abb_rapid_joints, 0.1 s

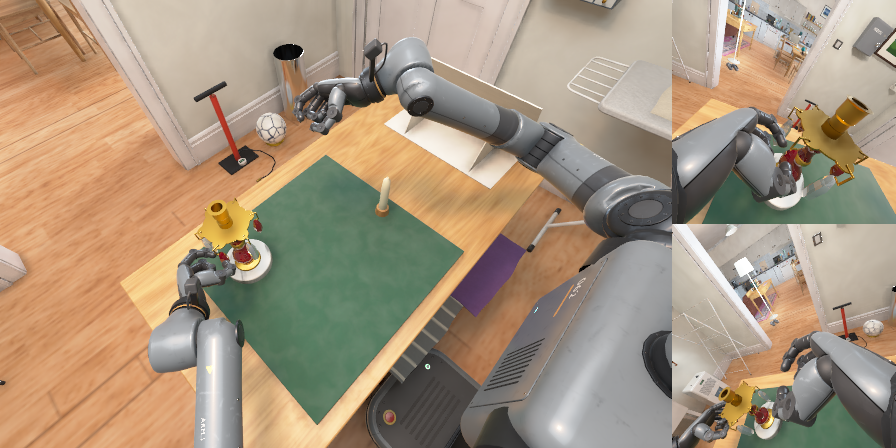R joints 45 51 -24 112 66 -59 87, 641 -65 336, 4 87 -50, 98 -13 -16, 10, tips 17 27 108, 26 65 109, 6 43 75, -13 40 66. L joints 20 66 -28 110 66 -30 79, 640 210 152, 18 -85 -50, -94 -30 15, 11, tips 17 -27 108, 26 -65 109, 6 -44 75, -13 -40 67. Torso joints 671. Camera 240 243 762, 39 -37 -84, -72 -70 -3
T_ROB_R: MoveAbsJ [45.3,51.1,-24.1,112.3,66.2,-59.2,87.4], vmax, fine, tool0;
T_ROB_R: g_MoveTo 10.3;
T_ROB_R: Set_thumb [16.9,27.5,107.9];
T_ROB_R: Set_index [25.6,65.0,109.4];
T_ROB_R: Set_middle [5.6,43.4,74.8];
T_ROB_R: Set_ring [-13.1,40.2,66.3];
T_ROB_L: MoveAbsJ [20.2,65.9,-27.9,109.9,66.5,-30.5,79.0], vmax, fine, tool0;
T_ROB_L: g_MoveTo 10.6;
T_ROB_L: Set_thumb [17.2,-27.3,107.8];
T_ROB_L: Set_index [25.6,-65.0,108.7];
T_ROB_L: Set_middle [5.6,-43.8,74.5];
T_ROB_L: Set_ring [-13.1,-40.2,66.6];
Set_torso [671.3];

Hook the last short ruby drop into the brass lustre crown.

T_ROB_R: g_MoveTo 10.5;
T_ROB_R: Set_thumb [16.8,27.5,107.9];
T_ROB_R: Set_index [25.9,65.0,109.3];
T_ROB_R: Set_middle [5.6,43.5,74.9];
T_ROB_R: Set_ring [-13.2,40.3,66.1];
T_ROB_L: MoveAbsJ [21.8,66.8,-28.7,108.8,72.4,-30.7,74.0], vmax, fine, tool0;
T_ROB_L: g_MoveTo 10.4;
T_ROB_L: Set_thumb [16.8,-27.6,107.1];
T_ROB_L: Set_index [25.5,-65.0,108.6];
T_ROB_L: Set_middle [5.6,-43.8,74.4];
T_ROB_L: Set_ring [-13.3,-40.0,66.1];
